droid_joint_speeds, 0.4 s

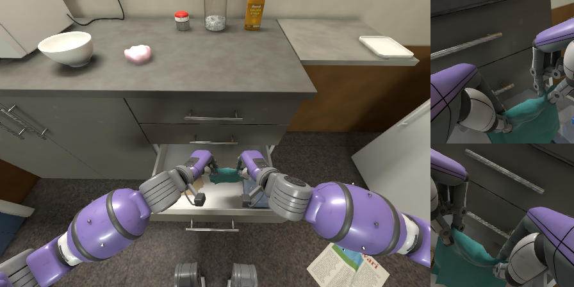R joints 55 51 -66 131 -6 -62 78, 425 -82 708, 21 22 -95, 97 11 24, 0, tips 14 40 123, 16 54 124, 7 45 63, -10 43 55. L joints 41 36 -49 125 3 -49 58, 425 0 707, 15 -42 -89, -94 22 -26, 0, tips 14 -40 126, 17 -53 126, 6 -45 63, -10 -43 56. Torso joints 321. Base. Head 0 54. Camera 187 0 1191, 58 0 -81, 0 -100 0

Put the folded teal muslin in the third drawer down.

[-0.19, -0.17, -0.11, -0.16, -0.21, -0.08, 0.05, 1.00, 0.000, 0.000, 0.000, 0.000, 0.000, 0.000, 0.000, 0.000, 0.000, 0.000, 0.000, 0.000, -0.23, 0.06, -0.02, -0.15, -0.09, 0.25, 0.06, 1.00, 0.000, 0.000, 0.000, 0.000, 0.000, 0.000, 0.000, 0.000, 0.000, 0.000, 0.000, 0.000, 0.002, 0.000, 0.000, 0.000, 0.00, 0.00]
